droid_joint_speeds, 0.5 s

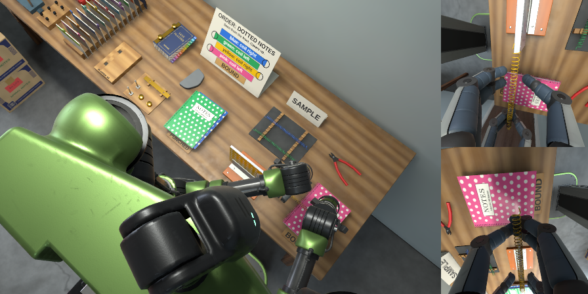R joints -17 -20 117 -14 -59 -158, 390 -150 144, 0 0 -100, -100 4 0, 0, tips 0 0 142, 12 1 145, -12 1 145. L joints -42 0 104 -19 -82 -142, 392 -29 168, -18 2 -98, 98 -3 -18, 25, tips 0 22 145, 12 -21 146, -12 -21 146. Torso joints 806. Base. Camera 46 -53 1336, 26 23 -94, 65 -76 -1

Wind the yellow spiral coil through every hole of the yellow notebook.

[0.00, 0.00, 0.00, 0.00, 0.00, 0.00, 1.00, 0.000, 0.000, 0.000, 0.000, 0.000, 0.000, 0.000, 0.000, 0.000, -0.66, -0.42, -0.11, -1.70, 0.46, 1.42, 0.80, 0.000, 0.000, 0.000, 0.000, 0.000, 0.000, 0.000, 0.000, 0.000, 0.000, 0.000, 0.000, 0.000]
